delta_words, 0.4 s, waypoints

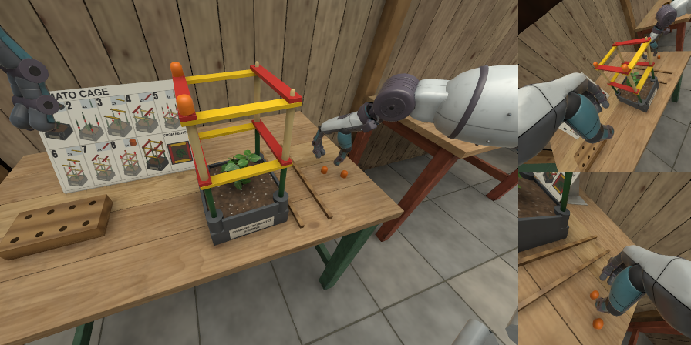R 232 420 527, 3 100 -3, -65 4 76, 43, tips 21 26 153, 34 89 155, 9 89 155. L -248 99 165, 0 100 0, -22 0 -98, 42, tips 21 -27 153, 33 -89 154, 9 -89 154. Base. Head -32 43. Camera 494, 0 68 73, 100 0 0

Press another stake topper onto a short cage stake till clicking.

R down 8 tipaway 0 close 1t500500500i500500500m500499500 L right 0t500500500 B500500500 E501500
